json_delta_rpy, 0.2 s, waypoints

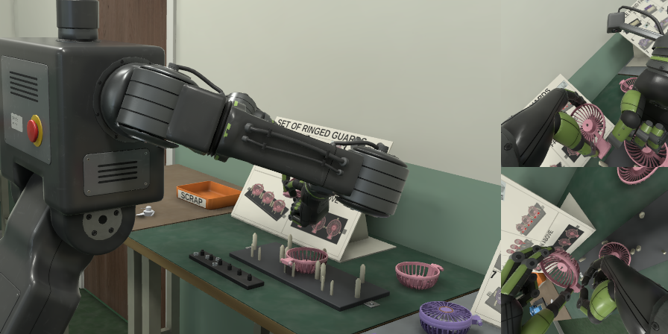R 517 43 161, -1 99 -13, 47 -11 -87, 0, tips 17 35 106, 20 55 109, 7 45 63, -10 43 56, -22 42 51. L 571 48 190, 29 -13 -95, -88 35 -31, 83, tips 10 5 125, 22 -92 126, 4 -94 126, -10 -43 56, -22 -42 51. Base. Camera -434 -1047 555, 60 77 -22, 80 -60 3

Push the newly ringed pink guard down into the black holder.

{"right": {"position": {"x": -2.8, "y": 8.0, "z": 1.0}, "rotation": {"roll": 0.3, "pitch": 1.8, "yaw": 0.5}, "thumb": {"thumb_x": 1.9, "thumb_y": 8.0, "thumb_z": -3.0}, "index": {"index_x": 0.5, "index_y": -9.6, "index_z": -4.9}, "middle": {"middle_x": 0.0, "middle_y": 0.0, "middle_z": -0.1}, "ring": {"ring_x": -0.3, "ring_y": -0.6, "ring_z": 0.5}, "little": {"little_x": 0.3, "little_y": 0.0, "little_z": -0.1}}, "left": {"position": {"x": -2.2, "y": -6.6, "z": 1.0}, "rotation": {"roll": -1.0, "pitch": 0.2, "yaw": 0.6}, "grip": 0.71, "thumb": {"thumb_x": 20.0, "thumb_y": -34.9, "thumb_z": 1.0}, "index": {"index_x": -1.3, "index_y": 15.0, "index_z": 0.1}, "middle": {"middle_x": -0.6, "middle_y": 15.1, "middle_z": -1.0}, "ring": {"ring_x": -0.1, "ring_y": -0.2, "ring_z": -0.3}, "little": {"little_x": 0.4, "little_y": 0.0, "little_z": 0.0}}, "base": {"forward": -0.2, "left": -0.1, "turn_left": 0.0}}
